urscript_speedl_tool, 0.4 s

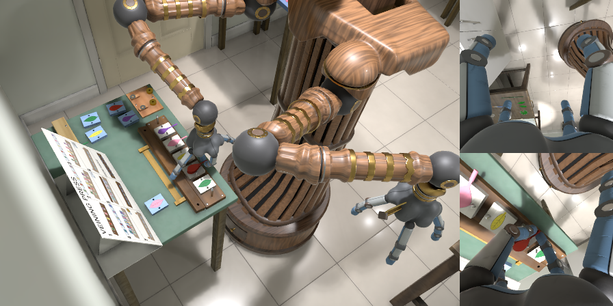R -21 1327 858, 0 100 0, 58 0 -81, 3, tips 0 -11 179, 139 0 163, 0 11 179, -140 0 163. L 514 1038 484, 0 100 0, -95 0 32, 195, tips 0 110 179, 110 0 179, 0 -110 179, -110 0 179. Camera 1383, 5 83 56, 100 -6 0

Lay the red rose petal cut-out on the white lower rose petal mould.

speedl(in_tool([0.001, 0.000, 0.014, 0.00, 0.00, 0.00]), a=5) # right
rq_move(255) # right
set_thumb([0.000, 0.000, 0.000]) # right
set_index([0.000, 0.000, 0.000]) # right
set_middle([0.000, 0.000, 0.000]) # right
set_ring([0.000, 0.000, 0.000]) # right
speedl(in_tool([0.000, 0.000, 0.000, 0.00, 0.00, 0.00]), a=5) # left
rq_move(0) # left
set_thumb([0.000, 0.000, 0.000]) # left
set_index([0.000, 0.000, 0.000]) # left
set_middle([0.000, 0.000, 0.000]) # left
set_ring([0.000, 0.000, 0.000]) # left
